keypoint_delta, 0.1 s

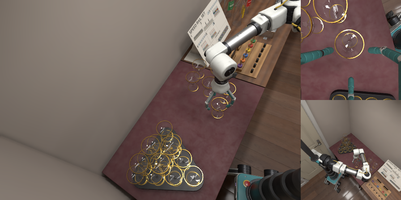R 174 900 505, 0 100 0, 5 0 -100, 94, tips 0 -53 199, 46 27 199, -46 27 199. Base. Camera 1069, -17 83 53, 98 20 0

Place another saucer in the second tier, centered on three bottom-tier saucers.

R519519517510501505492500496t500499500i501500500m500500500 B500500500
